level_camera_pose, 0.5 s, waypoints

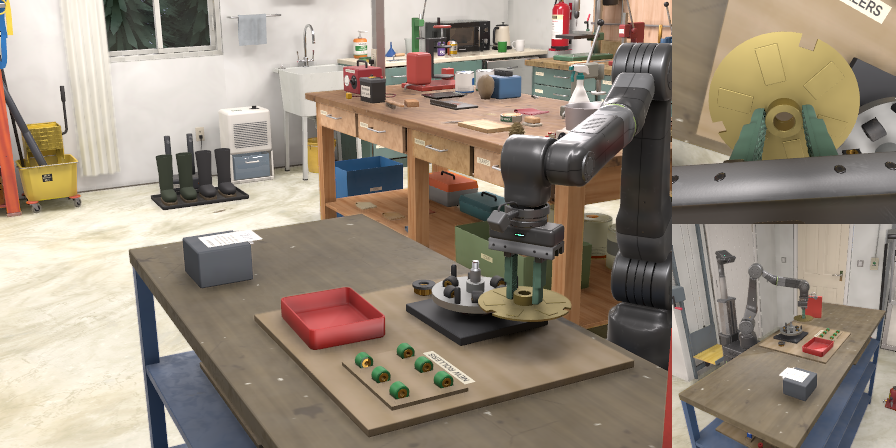R 292 504 1324, 0 100 1, -80 -1 60, 35. Base. Camera 1705, -1 27 96, 100 3 0
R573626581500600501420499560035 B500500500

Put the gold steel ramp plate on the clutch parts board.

R575647576500600500429500570024
